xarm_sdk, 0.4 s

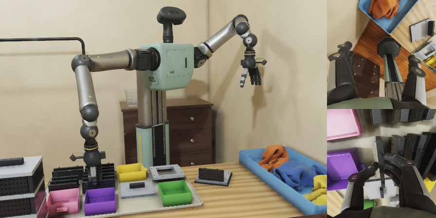R 218 -654 70, -6 8 -100, -83 55 9, 9, tips 0 -14 146, 23 12 147, 0 13 147, -23 12 147. L 481 202 446, 0 0 -100, 0 -100 0, 126, tips 0 76 145, 23 -74 147, 0 -74 147, -23 -74 147. Base. Camera 1373 -1314 607, -71 68 -17, 69 72 -3
right.set_servo_cartesian([218.4, -653.6, 70.2, 174.9, 1.9, -123.8])
right.set_gripper_position(62)
right.move_thumb(0.0, -14.4, 145.7)
right.move_index(23.0, 12.4, 147.0)
right.move_middle(0.0, 12.5, 146.6)
right.move_ring(-23.0, 12.3, 147.1)
left.set_servo_cartesian([481.2, 202.2, 445.7, -179.9, 0.1, 0.0])
left.set_gripper_position(850)
left.move_thumb(0.0, 75.7, 144.9)
left.move_index(23.0, -74.0, 146.6)
left.move_middle(0.0, -74.0, 146.6)
left.move_ring(-23.0, -74.0, 146.6)
base.move(0.0, 0.0, 0.0)

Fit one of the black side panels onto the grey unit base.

right.set_servo_cartesian([218.3, -653.2, 81.2, 174.8, 1.9, -123.8])
right.set_gripper_position(0)
right.move_thumb(0.0, 4.1, 136.4)
right.move_index(23.0, 2.8, 142.3)
right.move_middle(0.0, 4.6, 142.9)
right.move_ring(-23.0, 2.8, 142.3)
left.set_servo_cartesian([482.0, 201.8, 445.3, -180.0, 0.1, 0.0])
base.move(-0.1, -0.1, 0.0)
